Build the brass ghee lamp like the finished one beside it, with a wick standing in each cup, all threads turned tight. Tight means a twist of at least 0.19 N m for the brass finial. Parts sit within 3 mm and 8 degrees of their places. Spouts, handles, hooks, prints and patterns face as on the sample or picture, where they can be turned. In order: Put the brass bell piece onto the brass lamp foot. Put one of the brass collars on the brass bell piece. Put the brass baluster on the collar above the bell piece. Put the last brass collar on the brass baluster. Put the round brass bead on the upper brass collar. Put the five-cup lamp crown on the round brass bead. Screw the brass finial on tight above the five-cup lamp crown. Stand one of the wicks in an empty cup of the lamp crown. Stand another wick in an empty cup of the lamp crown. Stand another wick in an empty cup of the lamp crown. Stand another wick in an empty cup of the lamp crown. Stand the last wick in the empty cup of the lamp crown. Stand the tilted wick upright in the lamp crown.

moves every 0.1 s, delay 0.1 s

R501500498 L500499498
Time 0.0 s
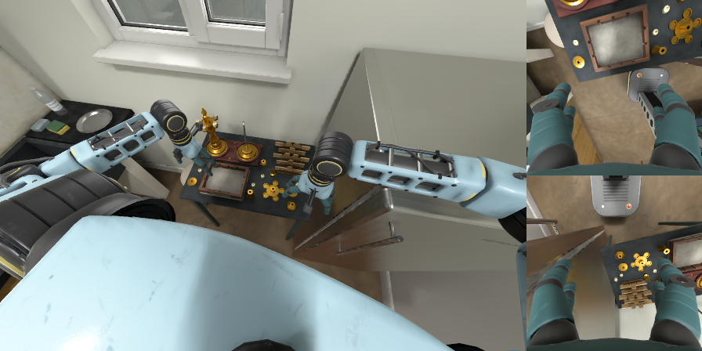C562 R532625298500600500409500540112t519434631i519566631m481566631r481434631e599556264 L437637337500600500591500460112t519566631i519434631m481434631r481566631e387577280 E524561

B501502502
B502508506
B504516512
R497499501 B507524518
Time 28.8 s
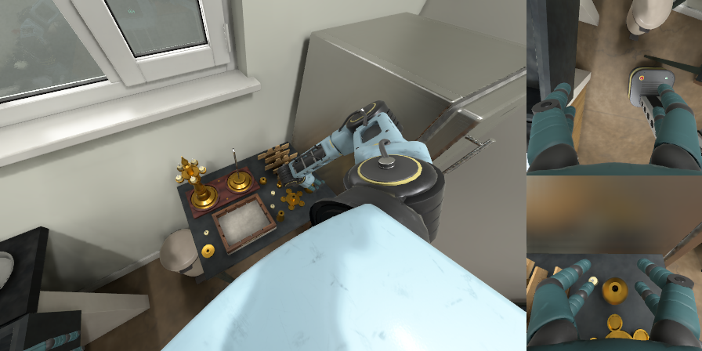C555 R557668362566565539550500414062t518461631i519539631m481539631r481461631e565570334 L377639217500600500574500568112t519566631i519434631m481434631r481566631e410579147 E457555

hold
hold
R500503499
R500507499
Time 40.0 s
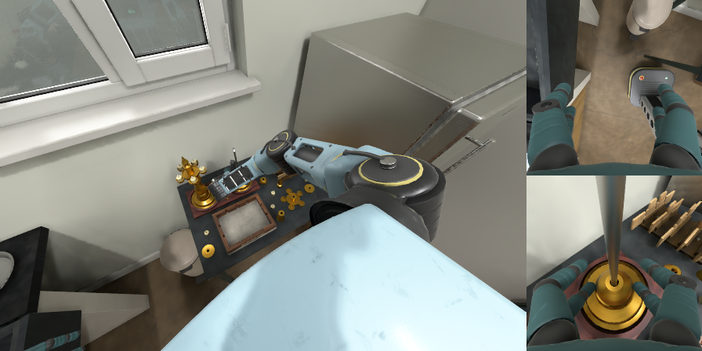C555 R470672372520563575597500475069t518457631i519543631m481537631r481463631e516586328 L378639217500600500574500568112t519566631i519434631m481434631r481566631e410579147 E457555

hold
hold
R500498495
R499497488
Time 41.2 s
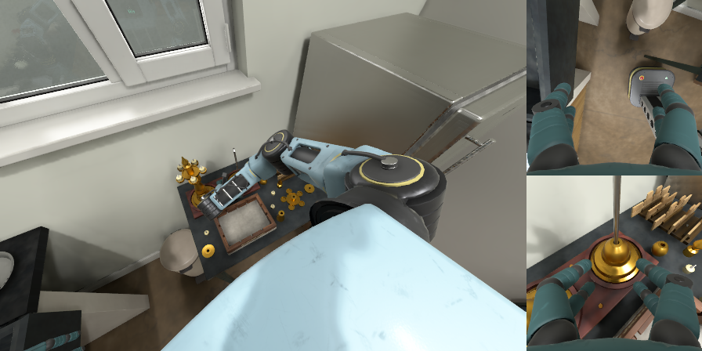C555 R464668351516563576598500480057t518463631i519536631m481535631r481464631e513586326 L378639217500600500574500568112t519566631i519434631m481434631r481566631e410579147 E457555

R480492436499485500500t500497500i500504500r500496500
R480494436499484500500
R480496435499483500500
R480498435499483500500
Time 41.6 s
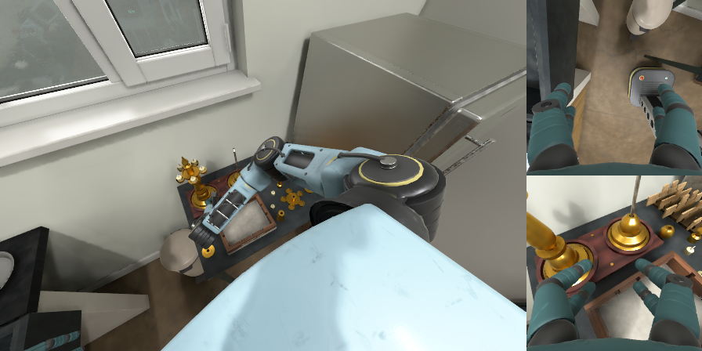C555 R456665328502563577600500498058t518462631i519537631m481537631r481463631e507588322 L378639217500600500574500568112t519566631i519434631m481434631r481566631e410579148 E457555

R479502435499484500500
R480506437500485500500
R482511443499487500500
R486515453499490500500
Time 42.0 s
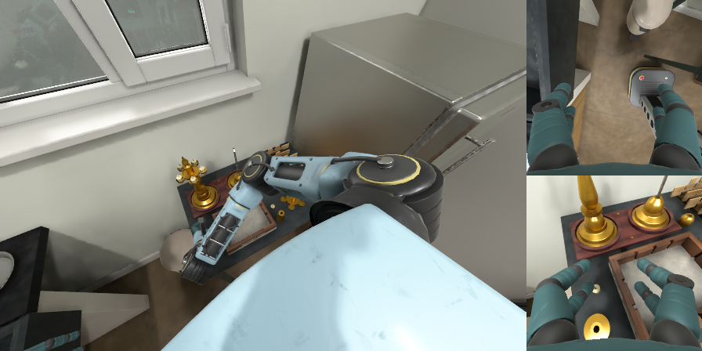C555 R448666305486564576598500518060t518462631i519538631m481538631r481462631e499592312 L378639217500600500574500568112t519566631i519434631m481434631r481566631e410579148 E457555

R490515467499494500500
R494513480
R498507490
R500503496500499501500
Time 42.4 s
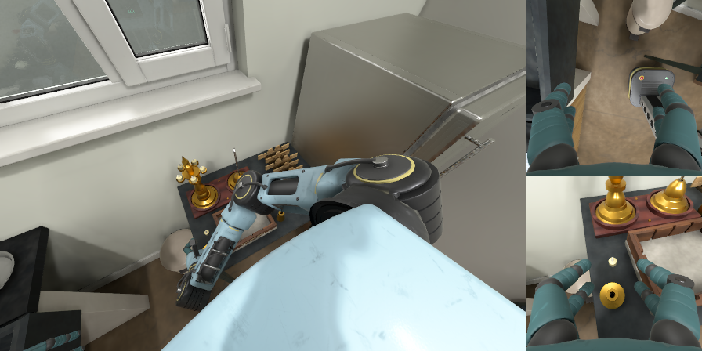C555 R443671292480564574596499527060t518462631i519538631m481538631r481462631e495596302 L378639217500600500574500568112t519566631i519434631m481434631r481566631e410579148 E457555

hold
hold
hold
hold
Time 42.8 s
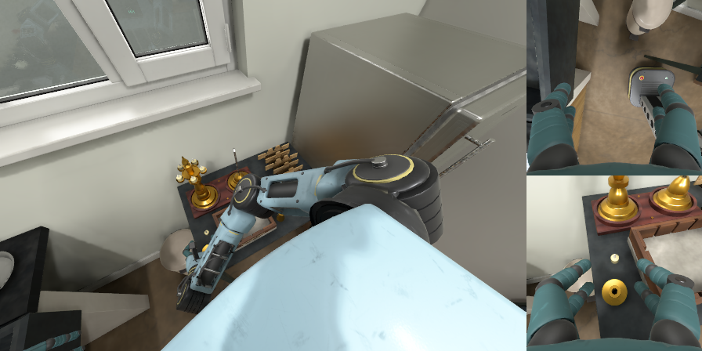C555 R443672291479564574596500528060t518462631i519538631m481538631r481462631e495596301 L378639217500600500574500568112t519566631i519434631m481434631r481566631e410579148 E457555

hold
R502500501
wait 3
R501502500
R501507500
R501514499
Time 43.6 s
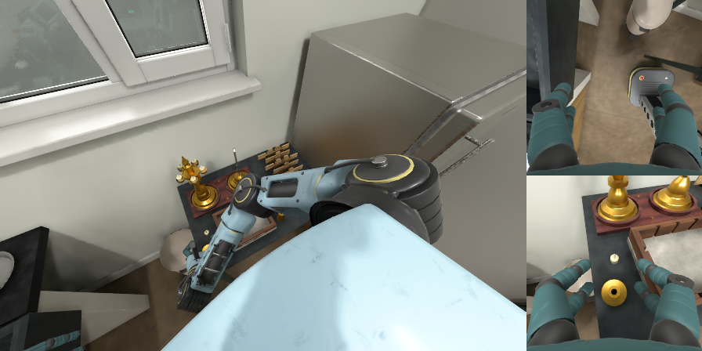C555 R443672291479564574596500527060t518462631i519538631m481538631r481462631e495596301 L378639217500600500574500568112t519566631i519434631m481434631r481566631e410579148 E457555

R501521499
R501524499499500500500
R502523500e506513485
R502517499e507511488
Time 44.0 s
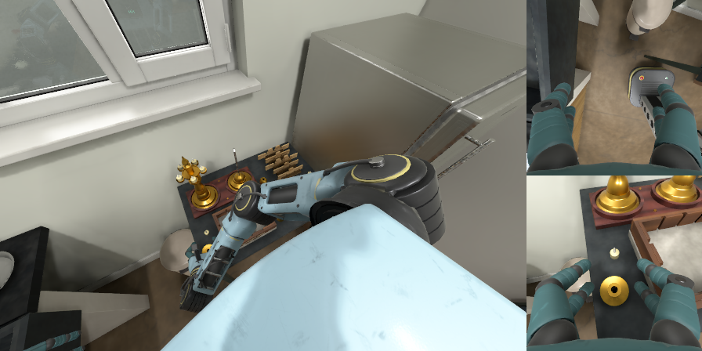C555 R443679291479564574596500527060t518462631i519538631m481538631r481462631e496599296 L378639217500600500574500568112t519566631i519434631m481434631r481566631e410579148 E457555

R502512500t500506500i500494500m500494500r500506500
R501506500t500504500i500495500
R501503500500500500500t500515498i500478496m500478496r500522496
Rt500505500i500495500m500495500r500505500
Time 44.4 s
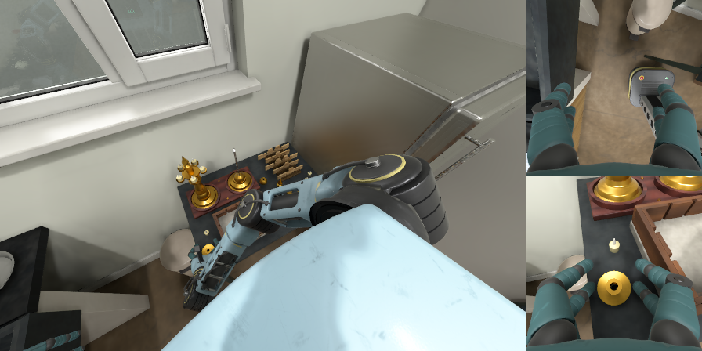C555 R443684291479565573596500527053t518465631i519535631m481534631r481465631e497602293 L378639217500600500574500568112t519566631i519434631m481434631r481566631e410579148 E457555

Rt500504500i500497500m500501500r500499500
Rt500508498i500488497m500482496r500518496
Rt500518494i500472489m500467488r500533489
Rt500518494i500472488m500466487r500534487
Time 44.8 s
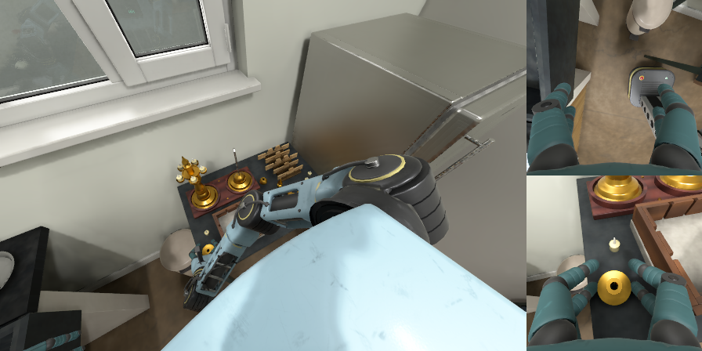C555 R443684291479565574596500527034t518474630i519524630m481530631r481470631e497602293 L378639217500600500574500568112t519566631i519434631m481434631r481566631e410579148 E457555

Rt500492503i500513504m500498501r500503501
Ri500523508
Rm500497500
Rm500495500r500505500
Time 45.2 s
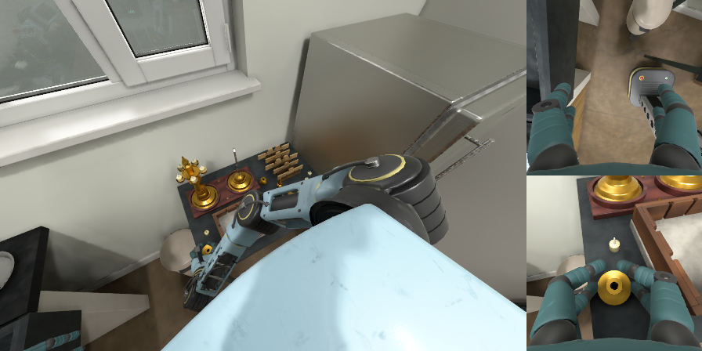C555 R443684291479565573596500527023t518478630i519517629m481531632r481470631e497602293 L378639217500600500574500568112t519566631i519434631m481434631r481566631e410579148 E457555

Rm500494499
R501496501m500493499r500506499
R501491501r500507499
R501484502m500492499
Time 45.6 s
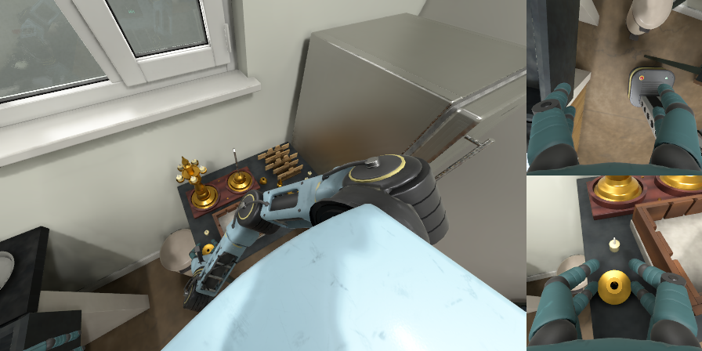C555 R443684291479565573596500527038t518473631i519527631m481531632r481470632e497602293 L378639217500600500574500568112t519566631i519434631m481434631r481566631e410579148 E457555

R502479503r500508498
R503474508m500491498
R505468515500501500500r500509498
R506461523500502500500m500490498r500509498
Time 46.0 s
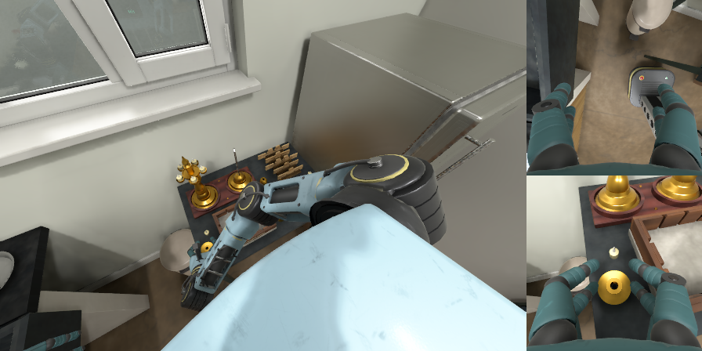C555 R443678292479565573596500527038t518473631i519527631m481530632r481470632e498599299 L378639217500600500574500568112t519566631i519434631m481434631r481566631e410579148 E457555

R508454531500503500500r500510498
R510450537501504500500m500490498r500511498
R511449542501505500500
R512449544501506500500m500489498r500512497
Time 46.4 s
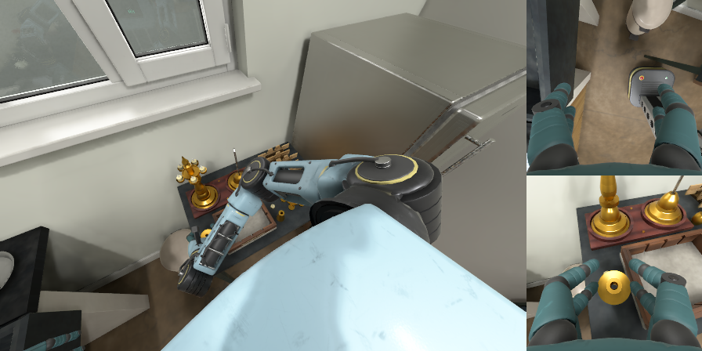C555 R446663301481565573597500525038t518473631i519527631m481530632r481470632e500592313 L378639217500600500574500568112t519566631i519434631m481434631r481566631e410579148 E457555

R513450546501506500500
R514452547501506500500m500488497r500513497
R515454549501506500500
R516456550501506500500m500487497r500513497
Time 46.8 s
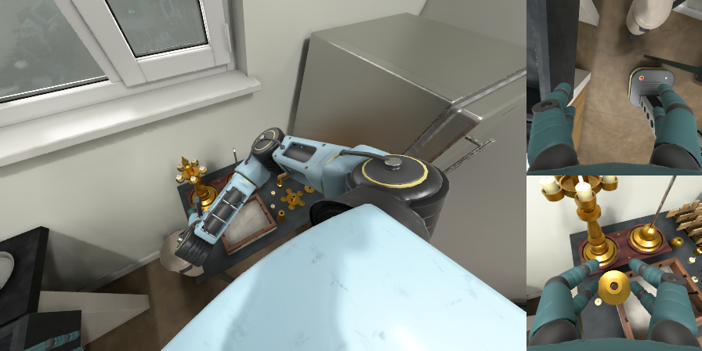C555 R450645317486565575598500519038t518473631i519527631m481530632r481470631e508581327 L378639217500600500574500568112t519566631i519434631m481434631r481566631e410579148 E457555

R517457551501506500500r500514497
R518459552501506500500m500486497
R519461553501506500500r500515497
R520465555501506500500
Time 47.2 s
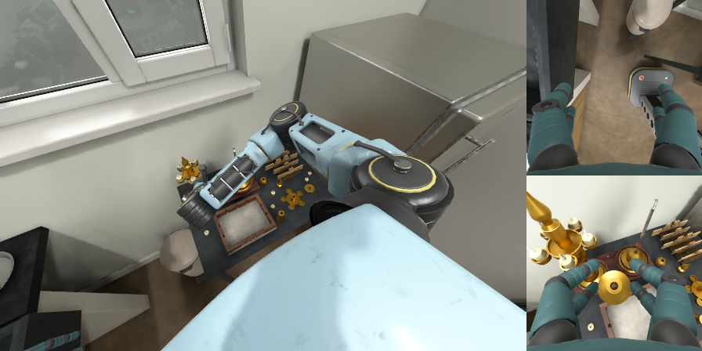C555 R455630335491565576599500512038t518473631i519527631m481530631r481470631e519570337 L378639217500600500574500568112t519566631i519434631m481434631r481566631e410579147 E457555

R521468556501505500500m500485497r500516496
R523473556501505500500
R523479555500504500500m500484496r500517496
R521489549500504500500
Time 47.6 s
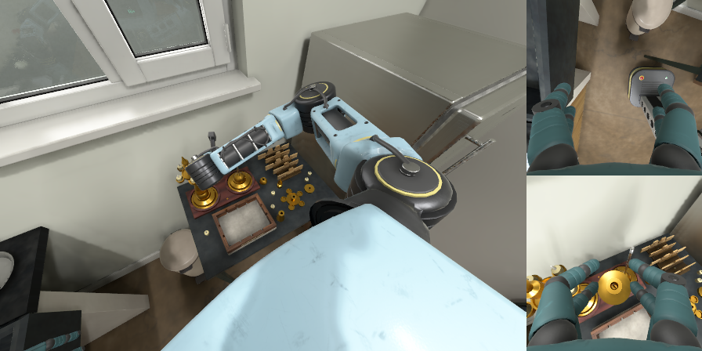C555 R463619355496564576600500505038t518473631i519527631m481530631r481470631e533561341 L378639216500600500574500568112t519566631i519434631m481434631r481566631e410579147 E457555

R518497540m500483496
R514503528r500518496
R509505517
R505503508m500482496r500519495
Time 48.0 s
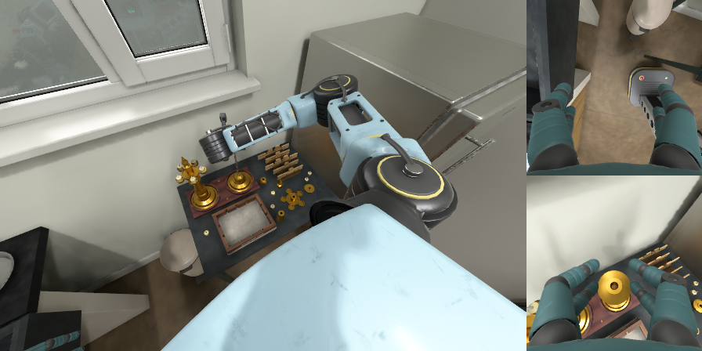C555 R469616370499565576600500502038t518473631i519527631m481530631r481470631e542559342 L378639216500600500574500568112t519566631i519434631m481434631r481566631e410579147 E457555

R502501502
Rm500481495
Rr500520495
hold
R501500499m500480495
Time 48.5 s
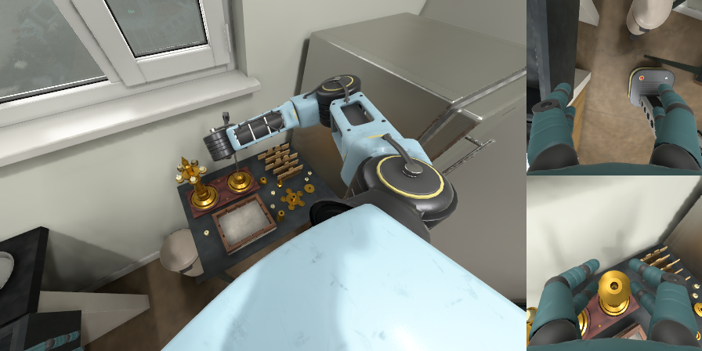C555 R470618373499564576600500502038t518473631i519527631m481530631r481471631e543559342 L378639216500600500574500568112t519566631i519434631m481434631r481566631e410579147 E457555

R501503499r500521494
R501507499m500479494
R501511499
R501514499r500522494
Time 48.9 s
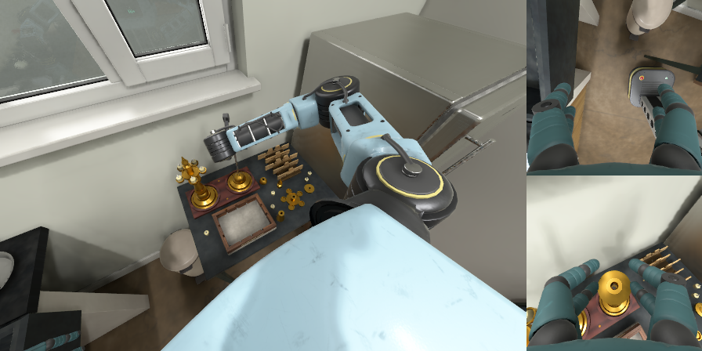C555 R470619373499564577600500502038t518473631i519527631m481530631r481471631e542559342 L378639216500600500574500568112t519566631i519434631m481434631r481566631e410579147 E457555

R501521498m500478494
R501530499
R501540499r500523493
R501545499m500477494
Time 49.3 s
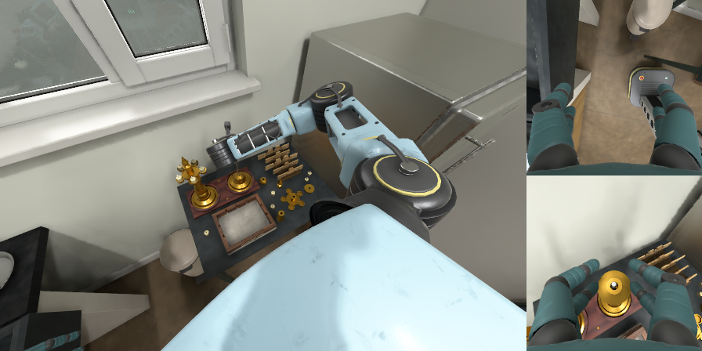C555 R470628373499564577600500502038t518473631i519527631m481529631r481471631e541562341 L378639216500600500574500568112t519566631i519434631m481434631r481566631e410579147 E457555

R501548498
R501550499r500524493
R501550499m500476493
R501549499
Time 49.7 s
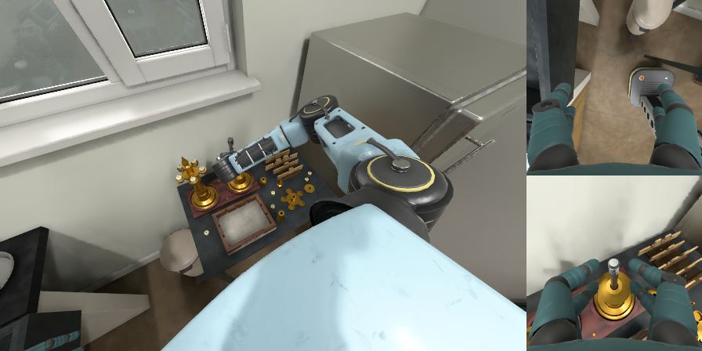C555 R469645373499564577600500502038t518473631i519527631m481529631r481471631e536570340 L378639216500600500574500568112t519566631i519434631m481434631r481566631e410579147 E457555

R502544498r500525492
R501537498t500493500i500506500m500481495r500519494
R501527499t500486500i500514500m500490497r500510497
R501517499t500487500m500493498r500508497
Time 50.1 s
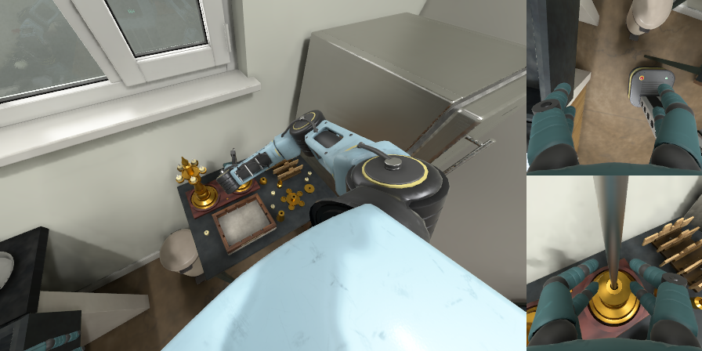C555 R470661372499564577600500502045t518469631i519530631m481529631r481470631e531578336 L378639216500600500574500568112t519566631i519434631m481434631r481566631e410579147 E457555

R502508499m500495498r500506498
R501503499m500497499r500504499
Rm500499499r500502499
Rm500500499r500500499
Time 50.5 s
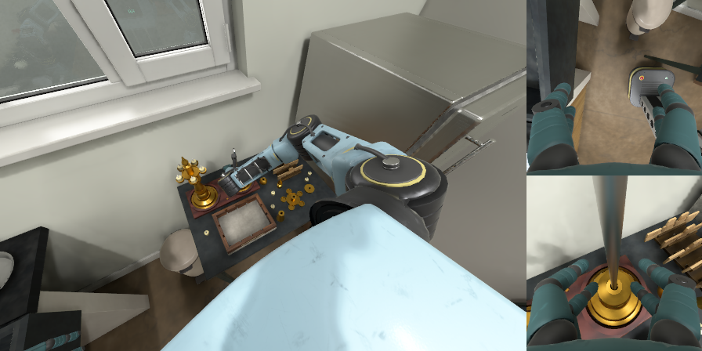C555 R470664372499564577600500502066t518459631i519541631m481531631r481469631e530580335 L378639216500600500574500568112t519566631i519434631m481434631r481566631e410579147 E457555

Rm500502500r500498500
Rm500504500r500497500
Rm500505501r500495501
Rm500508501r500492501
Rr500493501
R501499499m500505500r500495500
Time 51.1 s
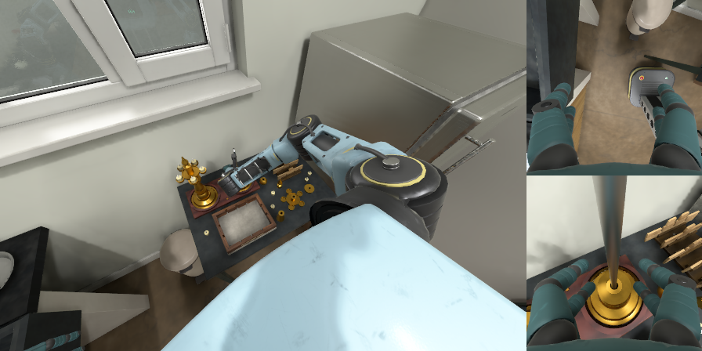C555 R470664372499564576600500502066t518459631i519541631m481538631r481463631e530580335 L378639217500600500574500568112t519566631i519434631m481434631r481566631e410579147 E457555

R501498494r500497500
R501496487
R501494477e498498501
R502492469
